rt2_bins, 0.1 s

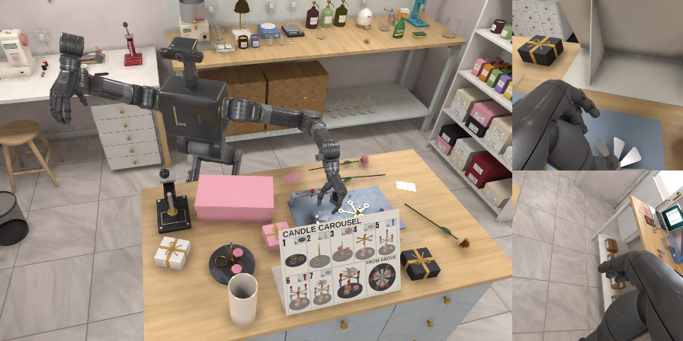R 480 -247 455, 0 0 -100, 100 0 0, 96, tips 15 -12 123, 21 106 124, 4 106 125, -13 107 122, -28 104 102. L 394 665 103, 48 -30 -82, -54 -84 -1, 35, tips 15 -13 124, 15 -81 125, 6 -43 74, -10 -40 66, -22 -39 59. Base. Camera 1431 575 1186, -73 -14 -67, -21 98 2

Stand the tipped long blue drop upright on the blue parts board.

0 128 128 128 128 128 128 0 128 128 128 128 128 128 128 128 128 128 128 128 128 128 128 120 146 128 128 127 136 163 128 128 128 128 128 128 128 128 128 128 128 128 128 128 128 128 128 128
